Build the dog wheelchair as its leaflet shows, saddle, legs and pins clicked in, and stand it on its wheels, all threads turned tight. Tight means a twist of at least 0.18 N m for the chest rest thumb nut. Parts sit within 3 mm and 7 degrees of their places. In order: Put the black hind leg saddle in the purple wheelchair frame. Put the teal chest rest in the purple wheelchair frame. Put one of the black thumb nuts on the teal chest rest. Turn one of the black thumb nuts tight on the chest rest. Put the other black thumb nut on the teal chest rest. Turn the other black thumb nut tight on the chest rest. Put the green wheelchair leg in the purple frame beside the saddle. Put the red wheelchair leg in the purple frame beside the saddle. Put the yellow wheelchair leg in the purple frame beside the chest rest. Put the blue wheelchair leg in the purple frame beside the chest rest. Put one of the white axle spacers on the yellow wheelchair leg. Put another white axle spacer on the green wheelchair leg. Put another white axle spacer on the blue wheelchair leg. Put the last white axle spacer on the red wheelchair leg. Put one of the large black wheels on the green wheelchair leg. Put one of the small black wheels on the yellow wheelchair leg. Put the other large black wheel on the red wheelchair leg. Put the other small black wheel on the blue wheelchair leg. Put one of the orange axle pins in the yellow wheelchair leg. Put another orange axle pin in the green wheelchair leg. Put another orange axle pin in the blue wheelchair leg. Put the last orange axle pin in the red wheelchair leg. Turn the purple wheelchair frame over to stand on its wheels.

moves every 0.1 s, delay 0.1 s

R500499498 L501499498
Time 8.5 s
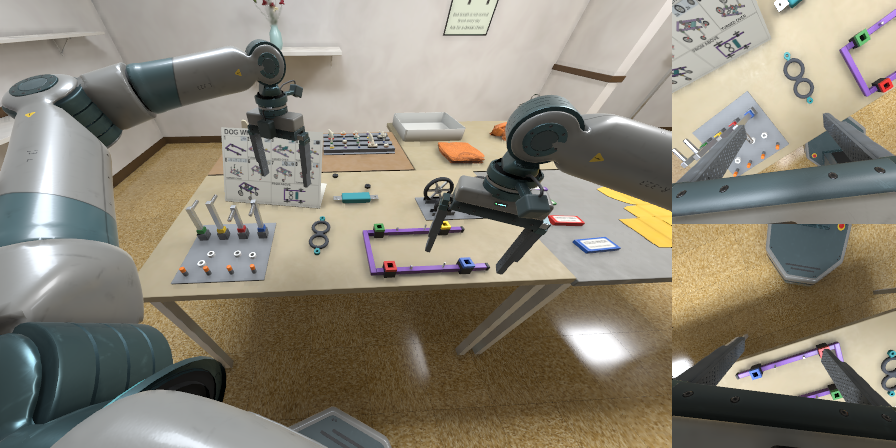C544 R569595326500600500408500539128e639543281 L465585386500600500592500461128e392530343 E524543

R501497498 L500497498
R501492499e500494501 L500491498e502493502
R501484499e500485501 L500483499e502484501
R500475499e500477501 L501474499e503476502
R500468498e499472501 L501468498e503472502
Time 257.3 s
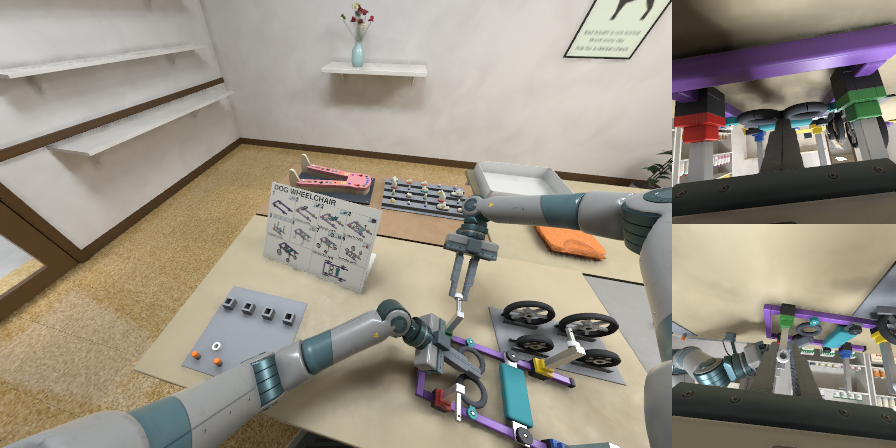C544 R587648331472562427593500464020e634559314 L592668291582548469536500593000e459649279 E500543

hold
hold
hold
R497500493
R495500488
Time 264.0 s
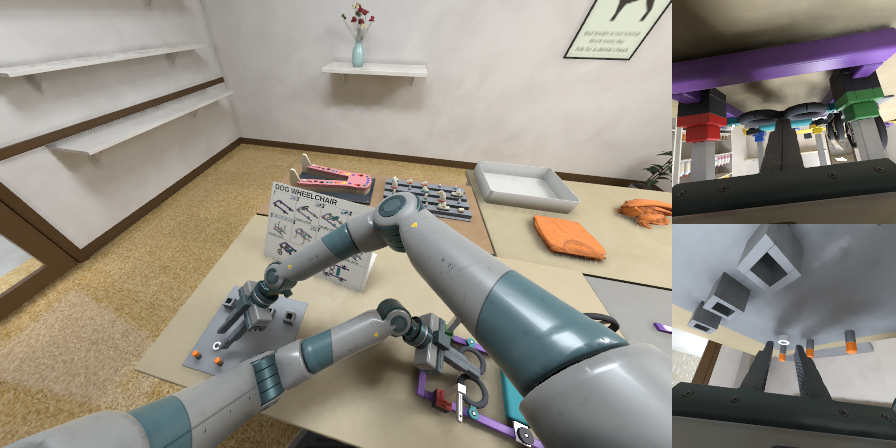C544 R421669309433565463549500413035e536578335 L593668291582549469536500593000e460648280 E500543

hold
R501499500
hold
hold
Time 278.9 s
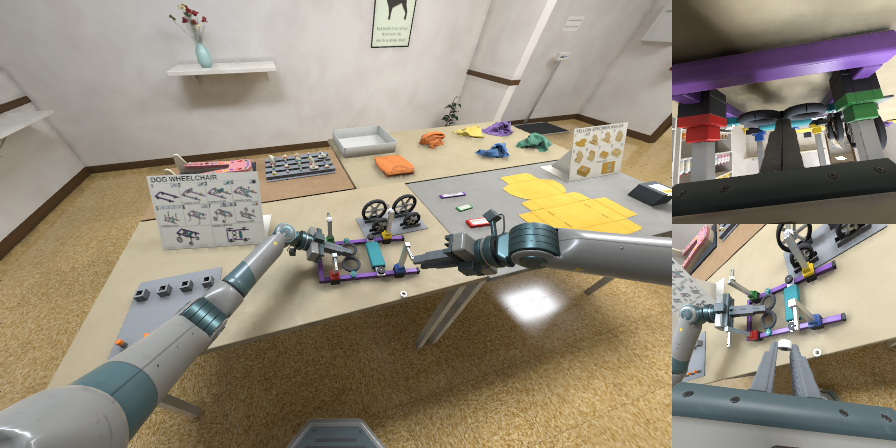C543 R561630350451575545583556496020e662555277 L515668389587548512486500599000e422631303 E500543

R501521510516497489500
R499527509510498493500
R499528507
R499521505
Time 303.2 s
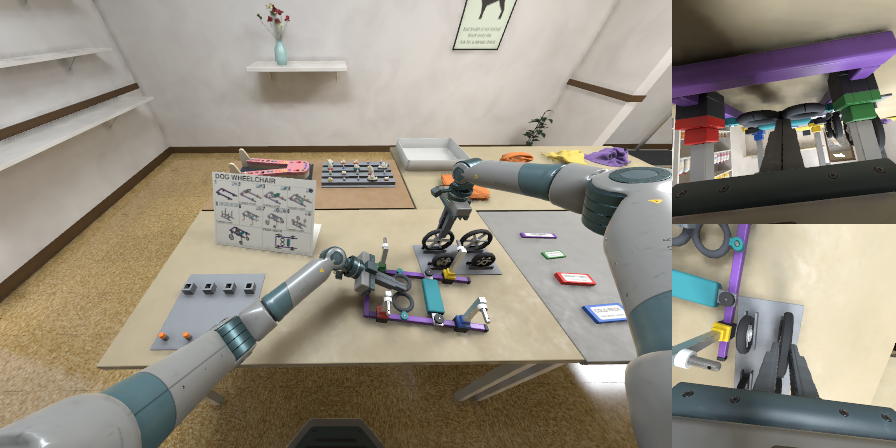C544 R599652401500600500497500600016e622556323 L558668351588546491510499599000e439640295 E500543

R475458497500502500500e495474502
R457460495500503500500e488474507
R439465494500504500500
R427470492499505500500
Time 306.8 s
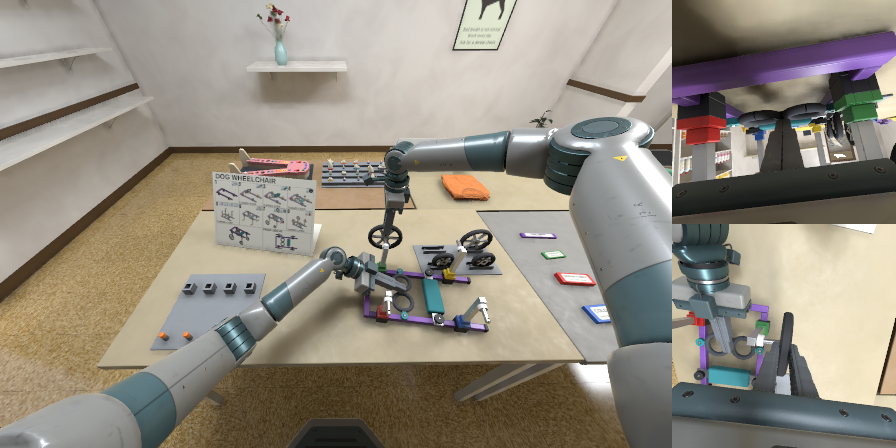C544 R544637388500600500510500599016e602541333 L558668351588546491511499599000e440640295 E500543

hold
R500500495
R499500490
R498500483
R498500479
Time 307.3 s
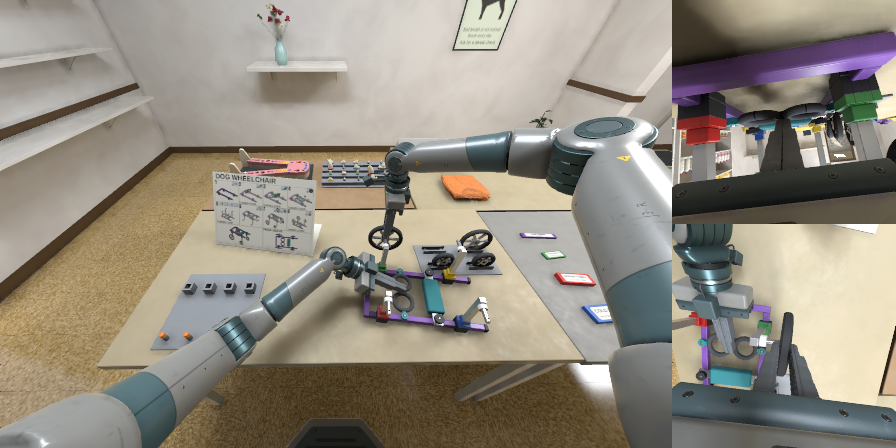C544 R544637386500600500510500599016e603541333 L558668351588546491511499599000e440640295 E500543

R498500481
R499500486
hold
hold
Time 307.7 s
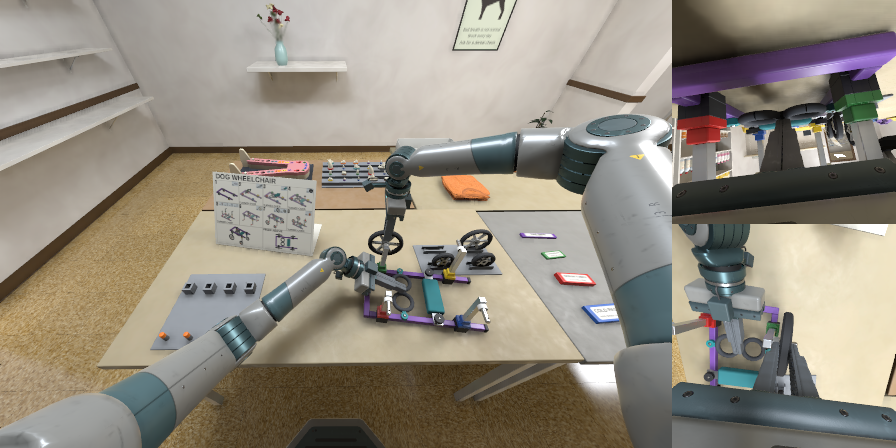C544 R543637381500600500510500599016e606539332 L558668351588546491511499599000e440640296 E500543

hold
R500500499500500500511
hold
hold
hold
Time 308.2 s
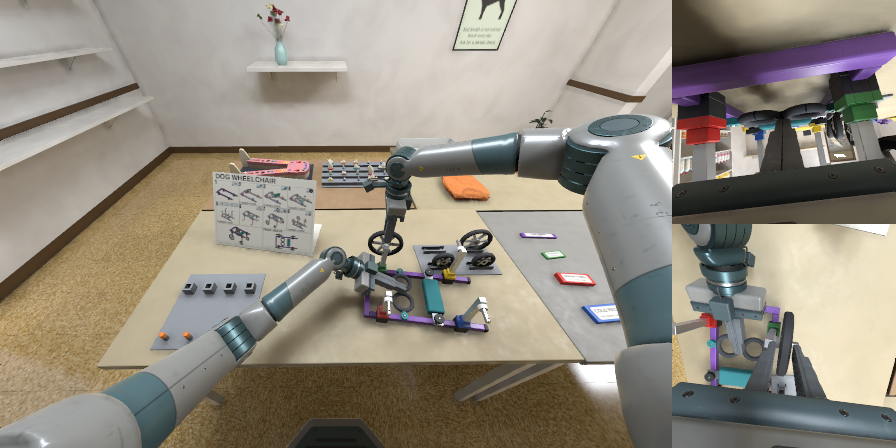C544 R543637381500600500510500599027e606539331 L558668351588546491511499599000e440640295 E500543

R499498499
R499491499
R499481499e498488499
R501469499
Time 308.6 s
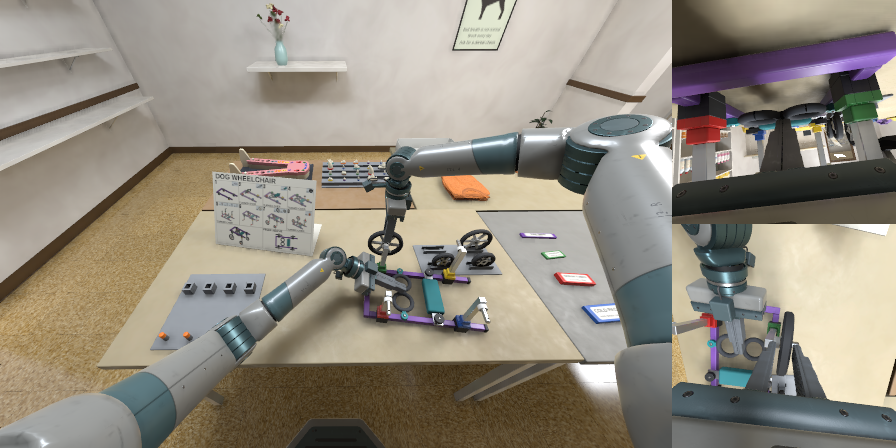C544 R543636380500600500510500599027e606538331 L558668351588546491511499599000e440640295 E500543

R504462499500500499500
R514468499500499497500
R526482499500498494509
R544504499499496491500
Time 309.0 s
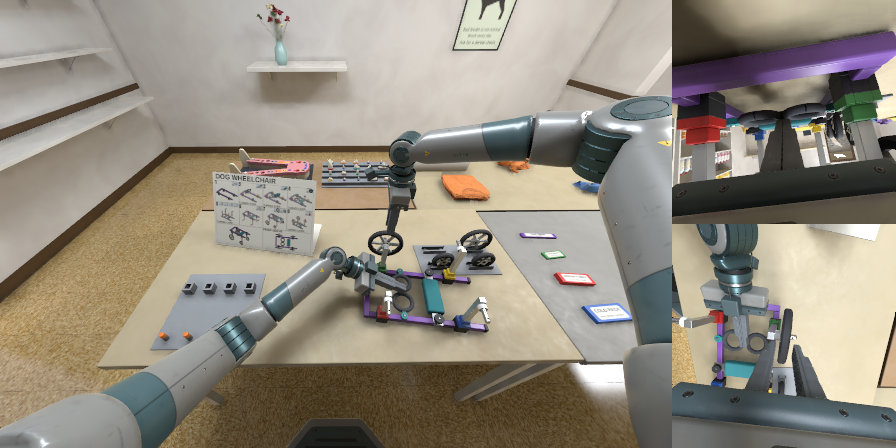C544 R546625381502600500510500600027e608532329 L558668351588546491510499599000e440640296 E500543

R558521499499495488500
R569533498499494487500e516511494
R572538498500494486500
R573540498500494485500
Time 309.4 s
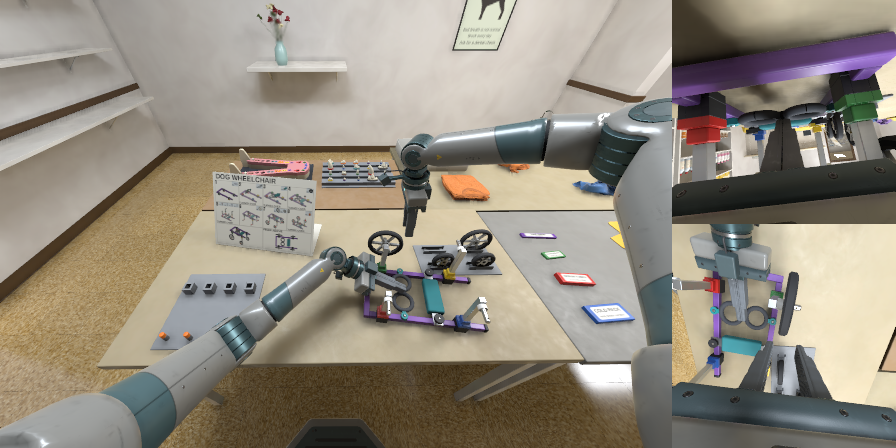C544 R562630381513599500505500600036e613533327 L558668351588546491511499599000e440640295 E500543

R571541498500495485500e517529495
R564544498499495487500e516534495
R555546499499496490500
R541548499
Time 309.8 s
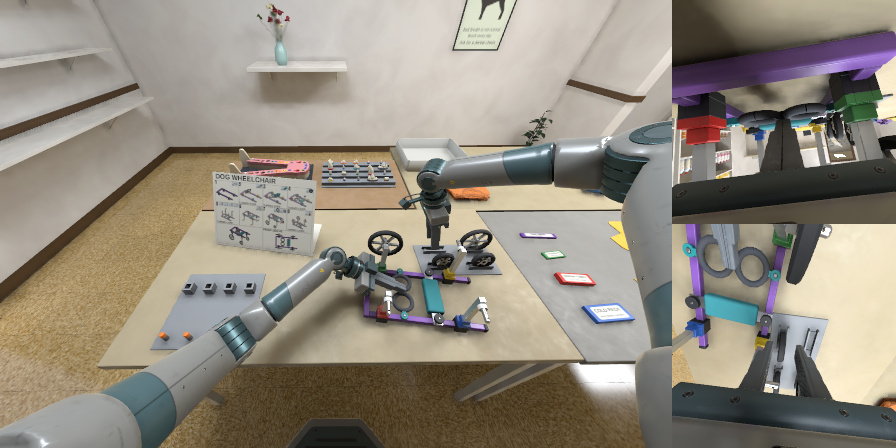C544 R588646381530595501497500600036e620544325 L558668351588546491510499599000e440640296 E500543

R529545500e508539498
R517535499501500498500e505534498
R510523499501500499500
hold
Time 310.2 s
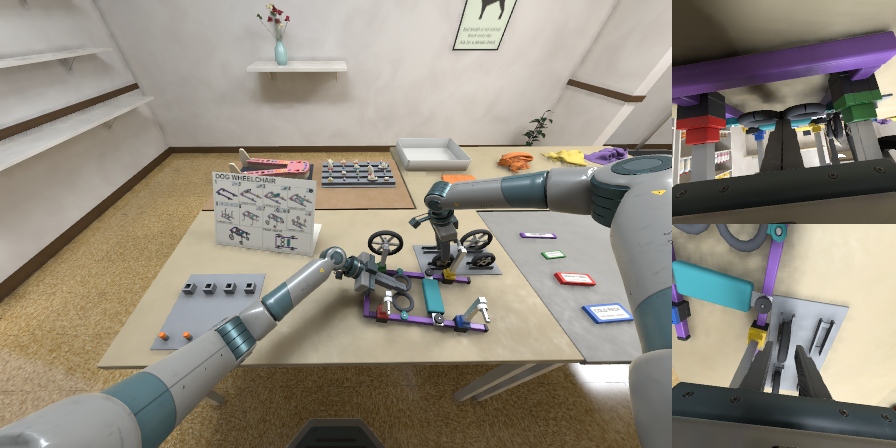C544 R598660381534594501496501600036e622553324 L558668351588546491510499599000e440640295 E500543

hold
R499500499
hold
hold
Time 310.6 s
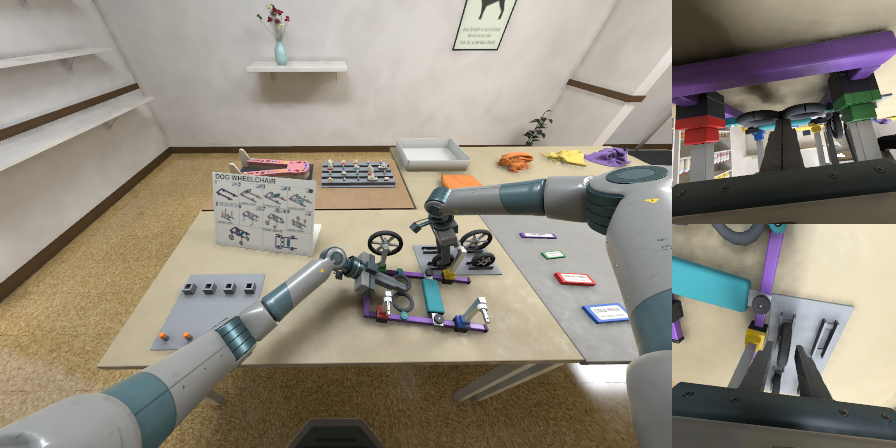C544 R599663381534594501496500600036e622555323 L558668351588546491510499599000e440640295 E500543

hold
hold
hold
hold
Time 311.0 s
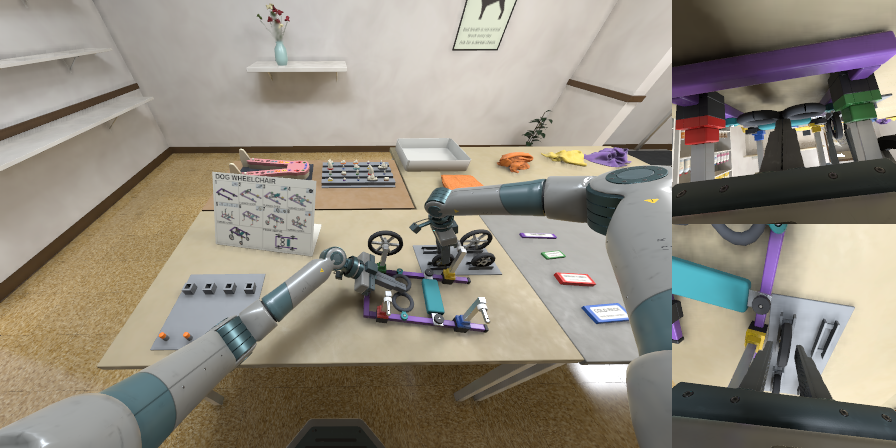C544 R599663381534594501496500600036e623555323 L558668351588546491510499599000e440640295 E500543

hold
hold
hold
hold
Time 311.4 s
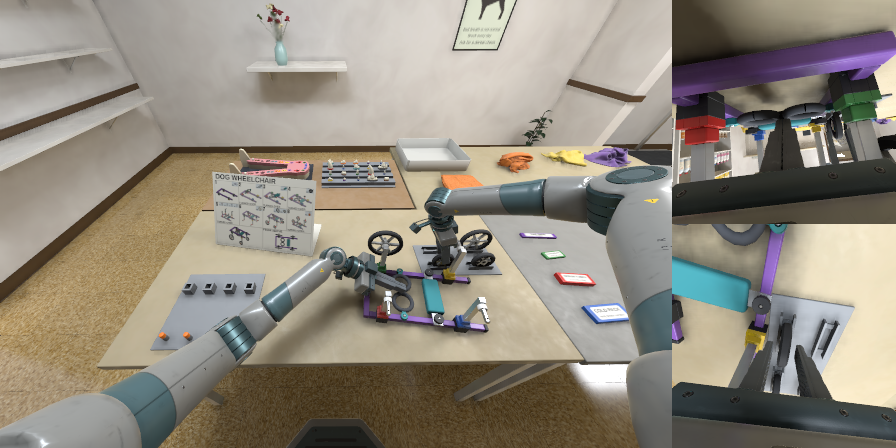C544 R599663381534594501496500600036e623555323 L558668351588546491510499599000e440640295 E500543

hold
hold
hold
hold
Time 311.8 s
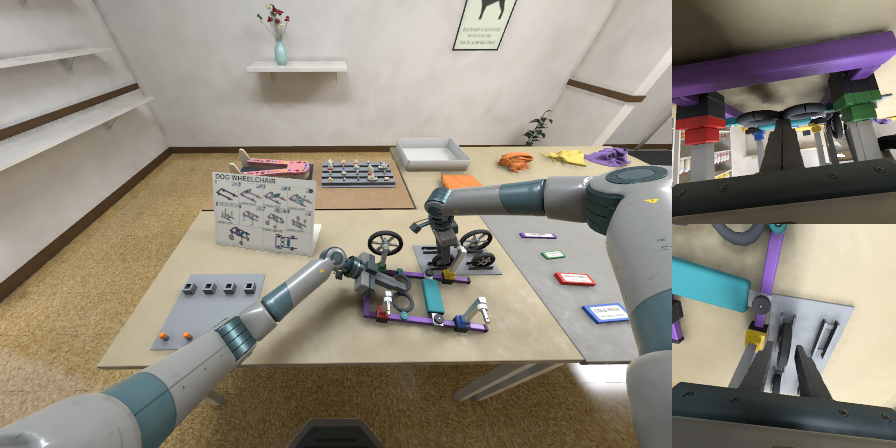C544 R599663381534594501496500600036e622555323 L558668351588546491510499599000e440640295 E500543

hold
R498499499500500500464
hold
hold
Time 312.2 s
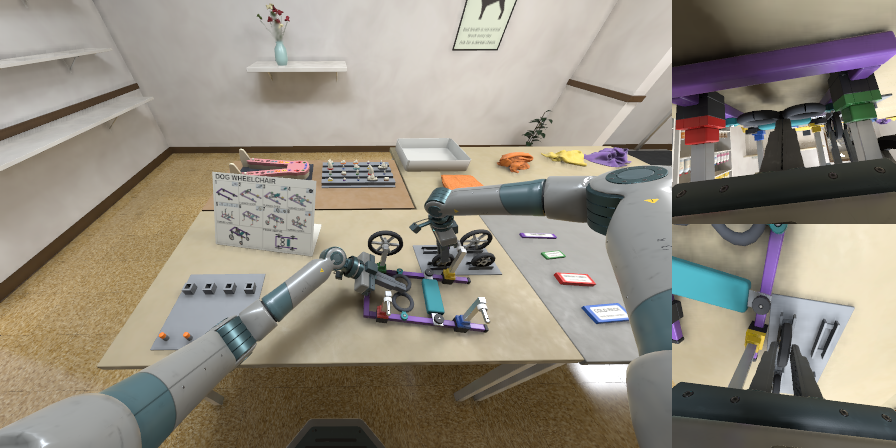C544 R599663381534594501496500600016e622555323 L558668351588546491510499599000e440640295 E500543

hold
R499498500
R499491500
R499482500
R497469503
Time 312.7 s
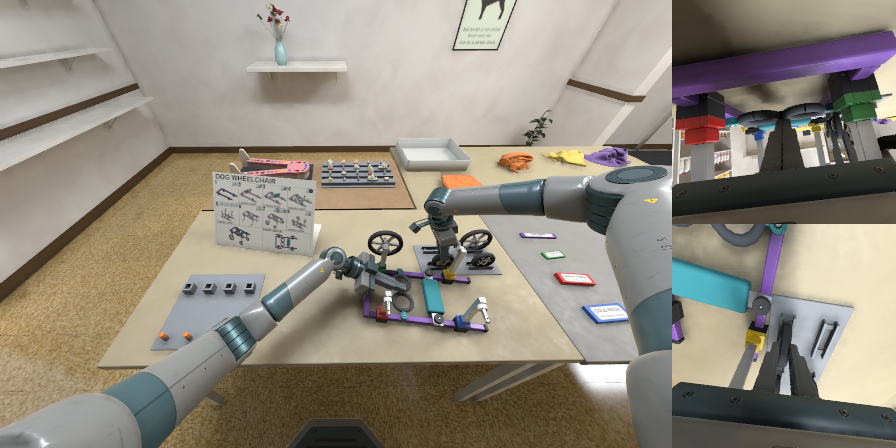C544 R599662381534594501496500600016e622555323 L558668351588546491510499599000e440640295 E500543

R494460508500501502500
R488455519500502505500
R485454527500504509500
R487453532501505512500
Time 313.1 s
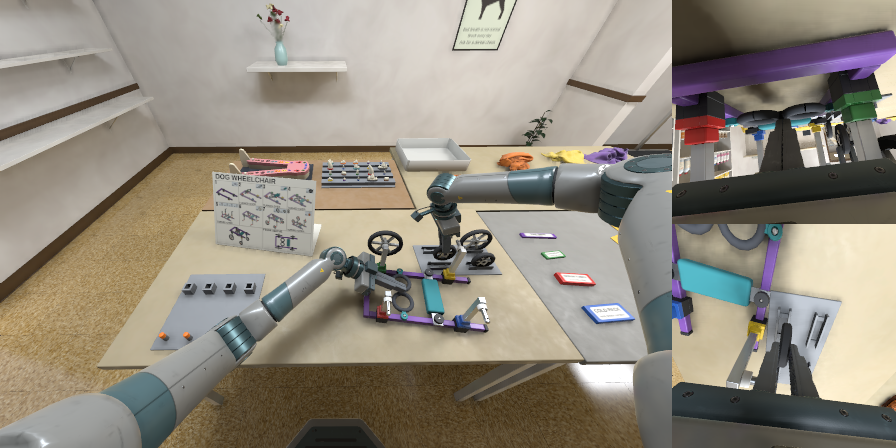C544 R597651384532595501497500600016e623549323 L558668351588546491510499599000e440640295 E500543

R493451530501506514500
R506451518502506515500
R517454504501506516500
R525465489501506514500
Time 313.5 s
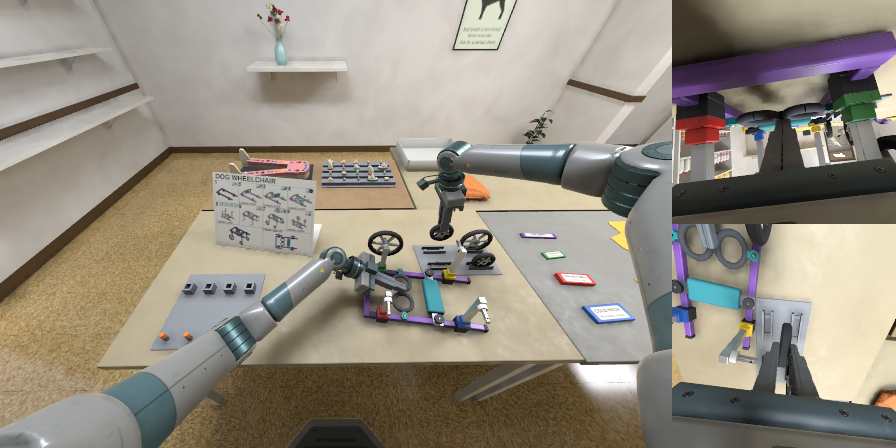C544 R594635393517598500503499600016e624545322 L558668351588546491510499599000e440640295 E500543

R526480481500505512500
R520500478500503508500e526503477
R512515481500502505500e518508484
R505523486e510511491
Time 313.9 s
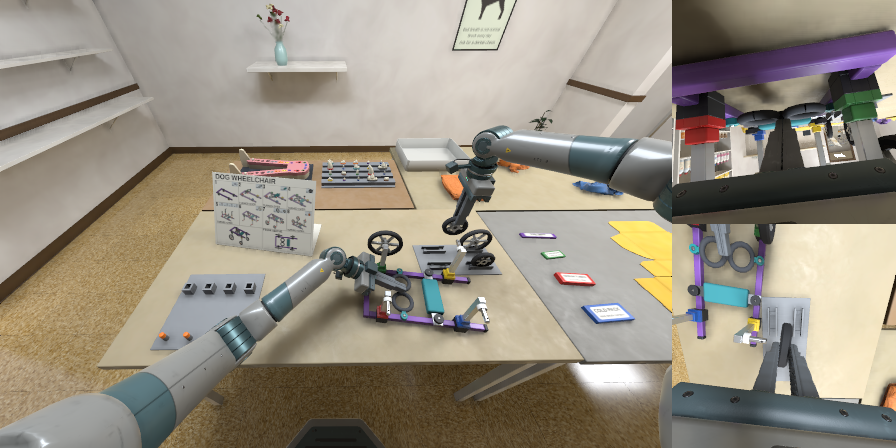C544 R603627389502600500509500600016e637543312 L558668351588546491510499599000e439640296 E500543

R501523490e504510497
R500515494
hold
hold
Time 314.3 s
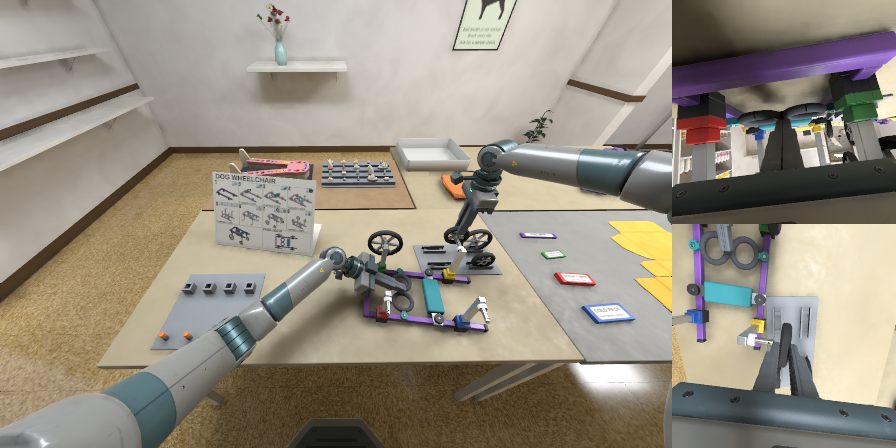C544 R604634386501600500510500599016e638545310 L558668351588546491510499599000e439640296 E500543

hold
hold
hold
hold
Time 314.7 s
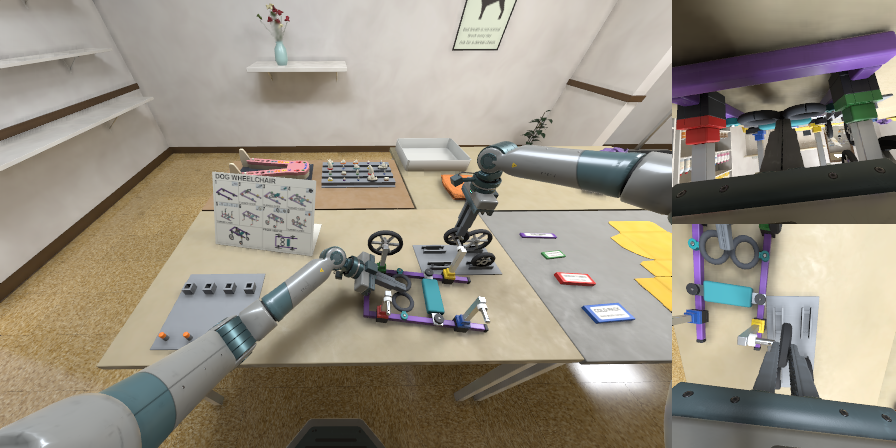C544 R604634385500600500510500599016e638546310 L558668351588546491510499599000e439640296 E500543

R498499497500500501500
R497499494
R497499491
R498499490
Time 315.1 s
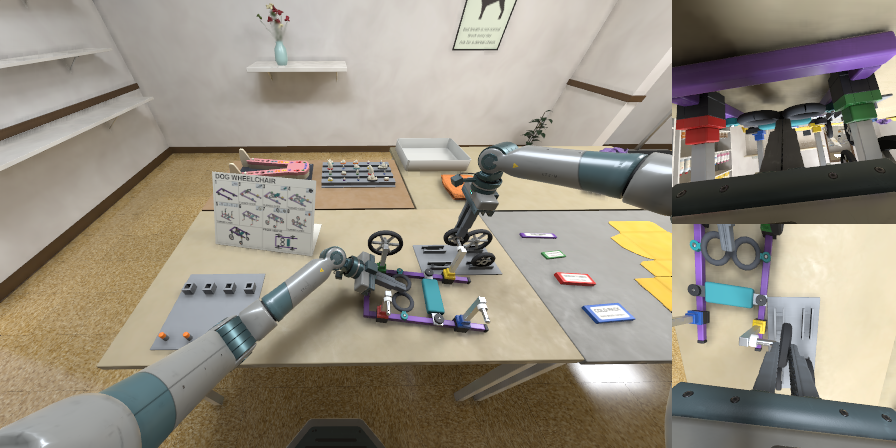C544 R604634384500600500510500599016e639546310 L558668351588546491510499599000e439640295 E500543

hold
hold
R498499498
hold
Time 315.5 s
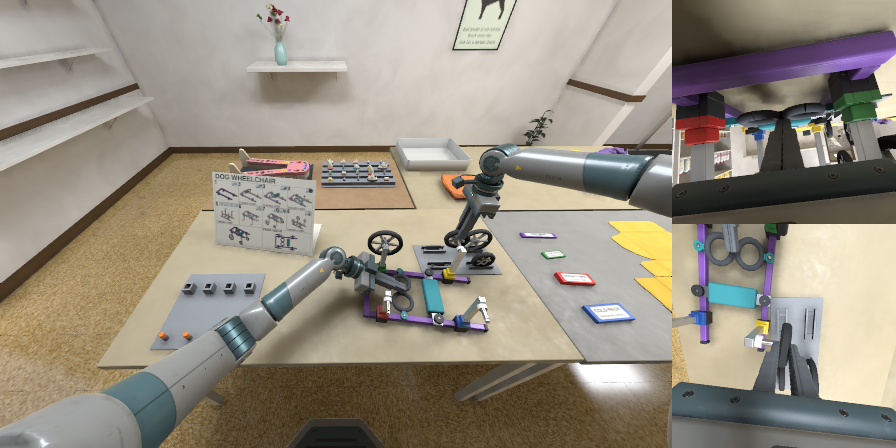C544 R604634382500600500510500599016e640545308 L558668351588546491510499599000e439640296 E500543

hold
hold
hold
R498498499
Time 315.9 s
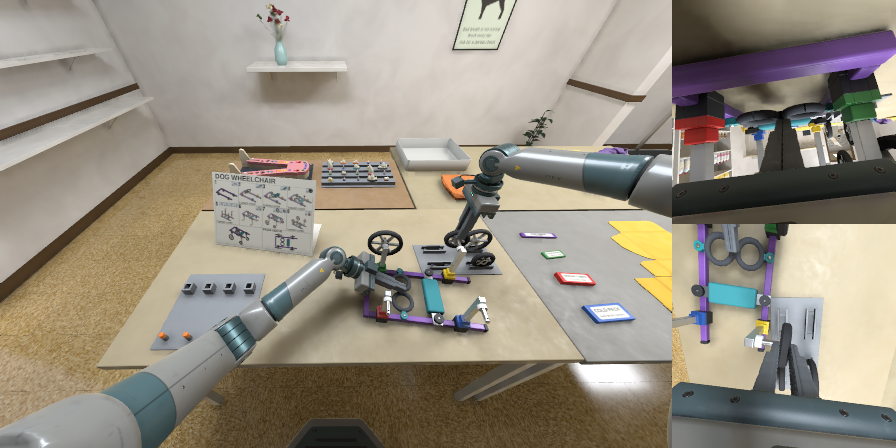C544 R604635382500600500510500599016e640545308 L558668351588546491510499599000e439640295 E500543

hold
R497498499
hold
hold
hold
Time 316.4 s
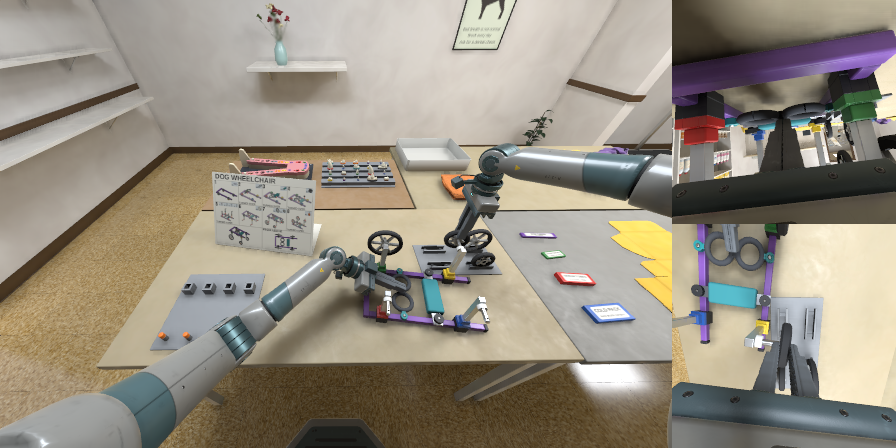C544 R603634382500600500510500599016e640545308 L558668351588546491510499599000e439640295 E500543

hold
hold
R498498498
R497498494
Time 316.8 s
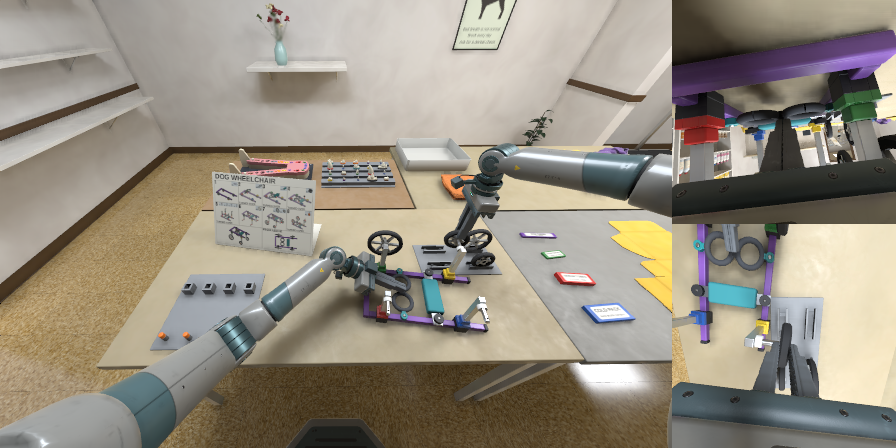C544 R603634382500600500510500599016e640545308 L558668351588546491510499599000e439640295 E500543

R496498490
R496498483
R495498479499500501500
R495498481
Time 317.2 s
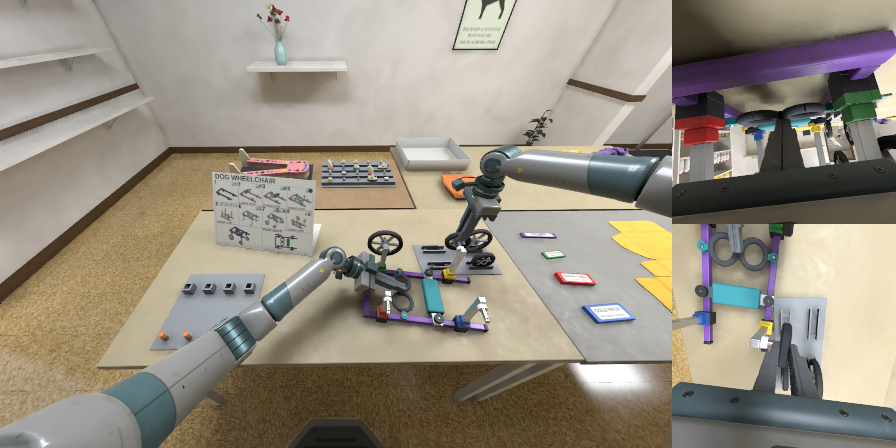C544 R603634379500600500510500599016e641545306 L558668351588546491510499599000e439640295 E500543

R496498486
hold
R497498496
hold
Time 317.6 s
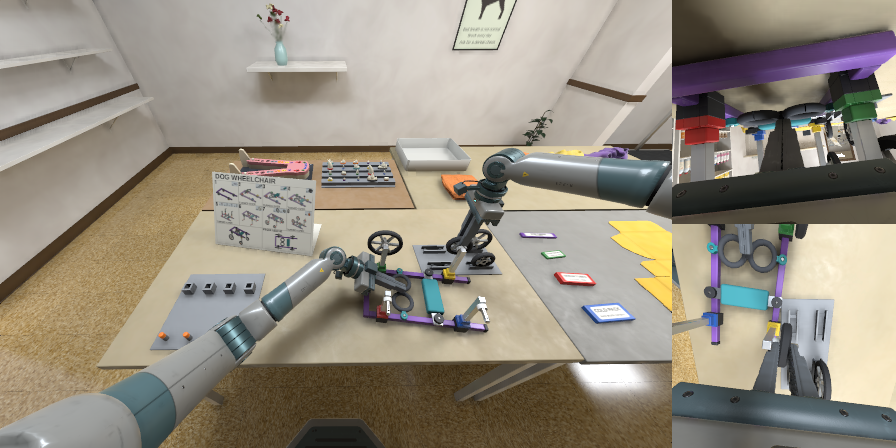C544 R603634375500600499510500599016e644545304 L558668351588546491510499599000e439640295 E500543

hold
hold
hold
hold
hold
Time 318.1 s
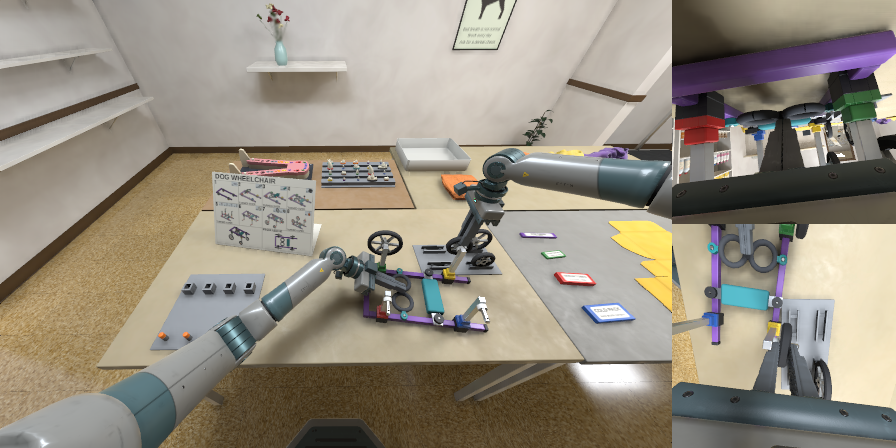C544 R603634375500600499510501599016e644545304 L558668351588546491510499599000e439640295 E500543

hold
hold
hold
R498498499500500501511
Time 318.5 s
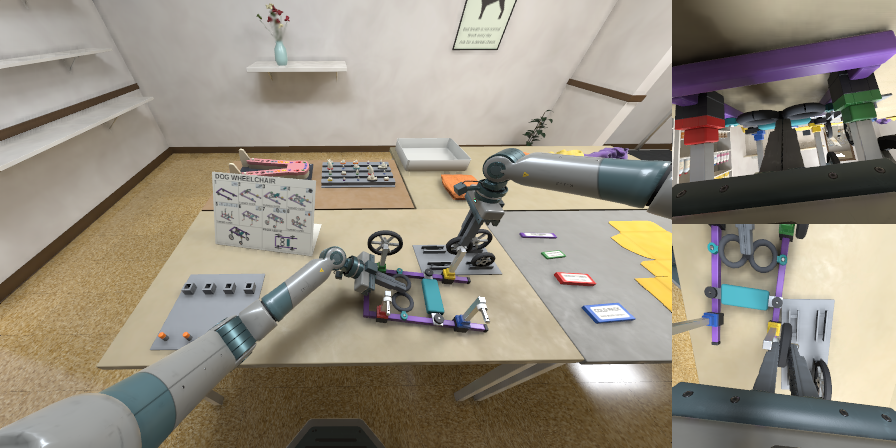C544 R603634375500600499510501599016e644545304 L558668351588546491510499599000e439640295 E500543

hold
hold
R499494499
R500487499
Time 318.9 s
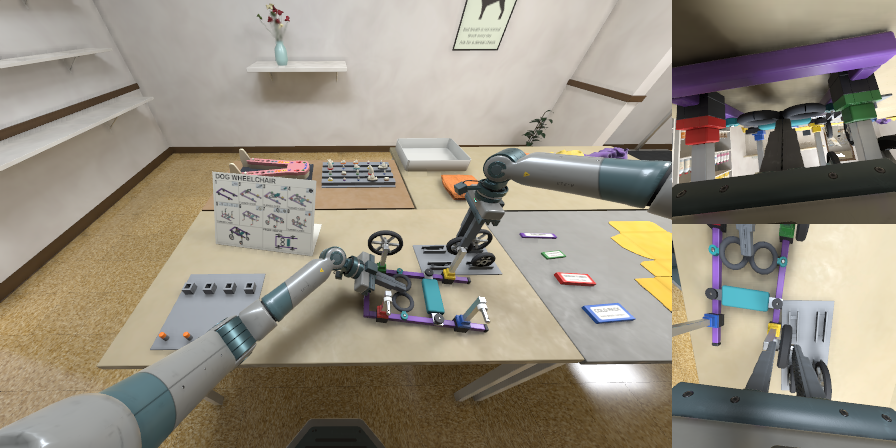C544 R602634375499600499510501599027e645545304 L558668351588546491510499599000e439640296 E500543

R501476500
R502466502500500500509
R509468507500499500500
R519477515500498499500e495490504
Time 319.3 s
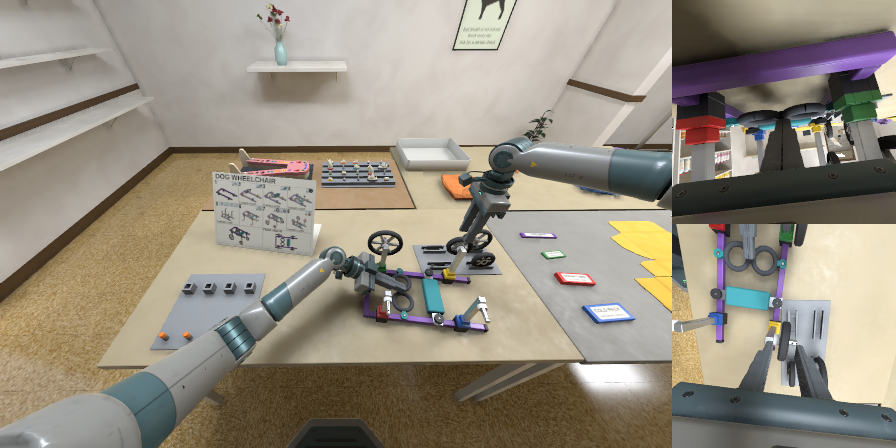C544 R603625376499600500510500600036e645542302 L558668351588546491510499599000e439640296 E500543

R532495524500496499500
R543510534500495499500
R551522539500494500500
R555528542501494500500
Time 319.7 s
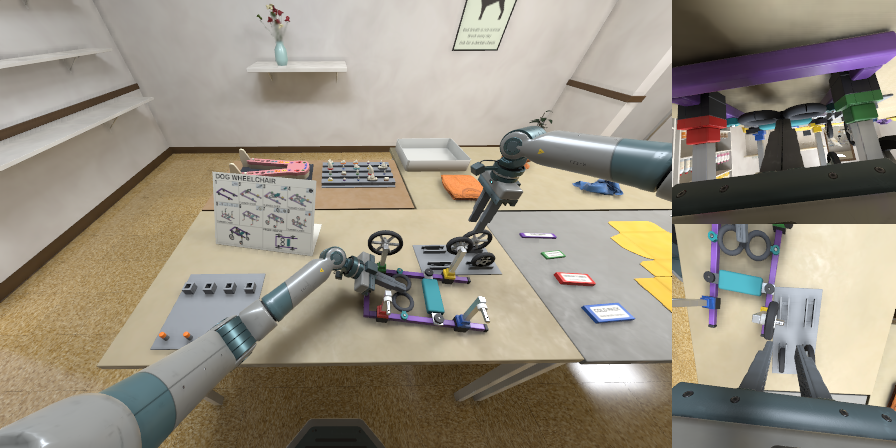C544 R614625384499600499506501600036e643542305 L558668351588546491510499599000e439640296 E500543

R553531540501494499500
R546534535501495499500
R535533527501496499500
R523530517501497499500
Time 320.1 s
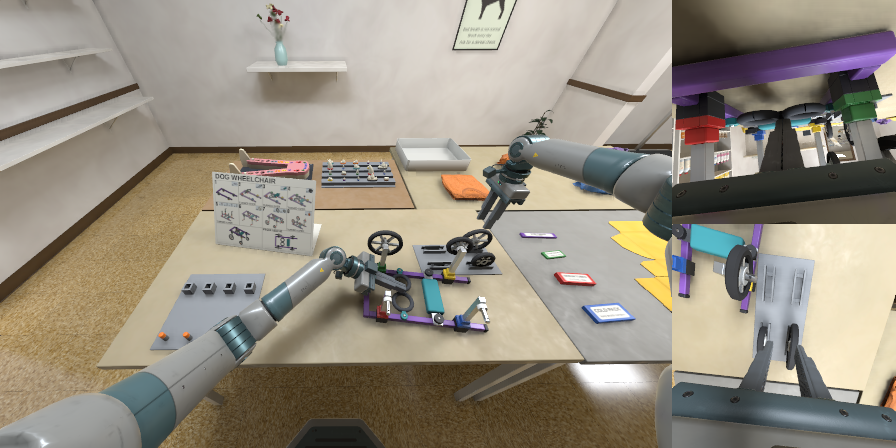C544 R631635397499600499499501600036e635550313 L558668351588546491510499599000e439640295 E500543

R513520509
hold
R502503501
R500500499501500499500
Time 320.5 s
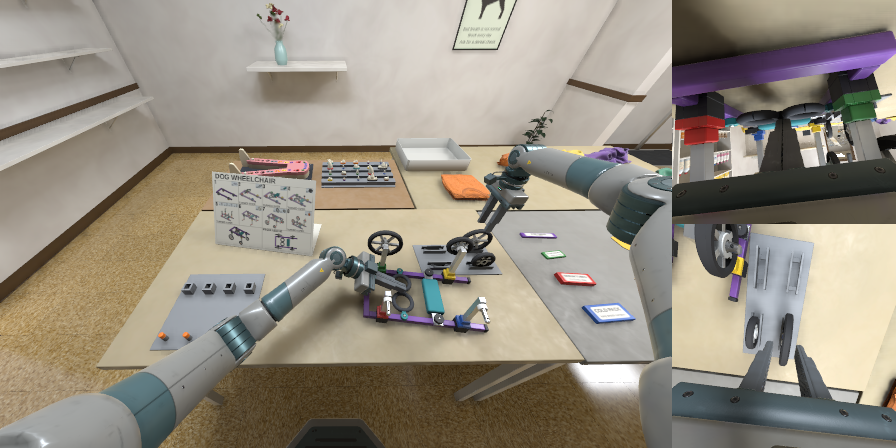C544 R636642401499600499497501600036e630556318 L558668351588546491510499599000e439640295 E500543

R499500499
hold
hold
hold
R501503501
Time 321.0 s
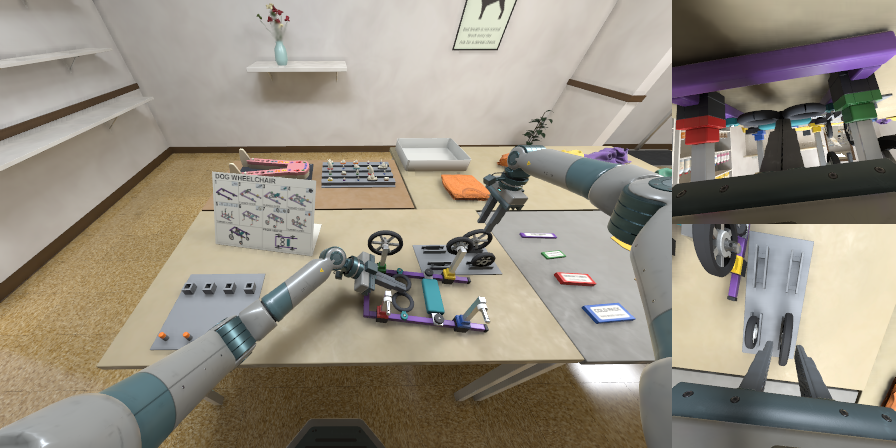C544 R636642401500600500497500600036e630556318 L558668351588546491510499599000e439640295 E500543

R503509502500500499500
R503522502
R502531502
R501530500
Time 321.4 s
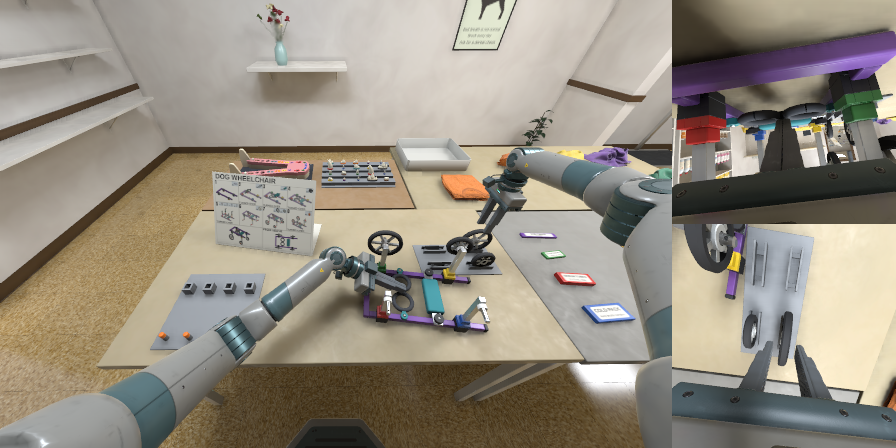C544 R637645402500600500497500600036e628559319 L558668351588546491510499599000e439640296 E500543

R500521499
R499510499
hold
hold
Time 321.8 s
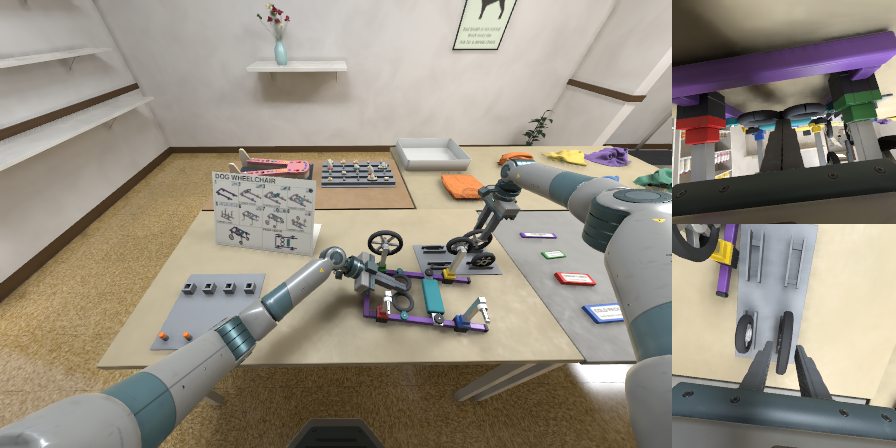C544 R637654402500600500497500600036e626564320 L558668351588546491510499599000e439640295 E500543

hold
hold
R499499498500500500464
hold
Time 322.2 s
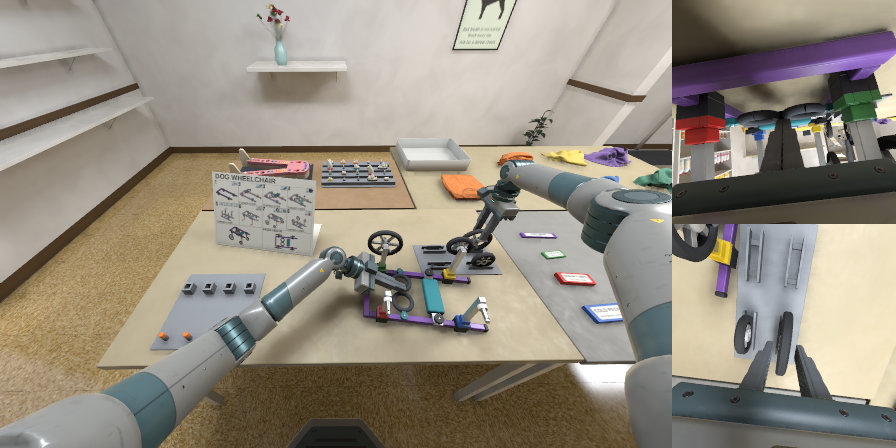C544 R637654402500600500497500600036e626564320 L558668351588546491510499599000e439640295 E500543

hold
hold
R499497499
R499489499
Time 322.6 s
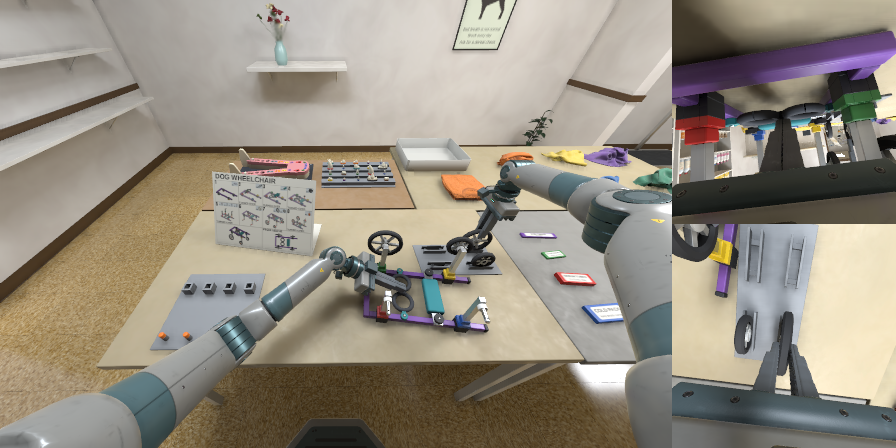C544 R637654402500600500497500600016e626564320 L558668351588546491510499599000e439640295 E500543

R498478499
R496463497
R493451493
R487441487500501500500e517462487
